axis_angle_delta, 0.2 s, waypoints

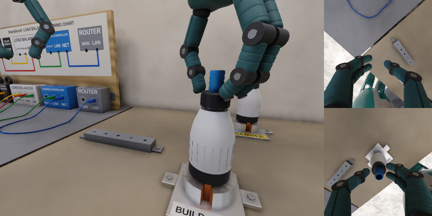R 379 -39 1007, 0 -2 -100, -83 -56 1, 36, tips 0 -27 146, 12 26 147, -12 26 146. L 450 299 1060, 0 -1 -100, 54 -84 1, 26, tips 0 22 145, 12 -21 147, -12 -21 147. Base. Head 6 14. Camera 196 9 1020, 96 9 -25, 10 -100 0

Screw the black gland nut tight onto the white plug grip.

right position: 0.0 0.0 -0.1; rotation: 0.00 0.00 1.00 27.5; thumb: 0.0 -0.1 0.0; index: 0.0 0.0 0.0; middle: 0.0 0.1 0.0
left position: 0.0 0.0 -0.1; thumb: 0.0 0.0 0.0; index: 0.0 0.0 0.0; middle: 0.0 0.0 0.0
base: 0.0 0.0 0.0
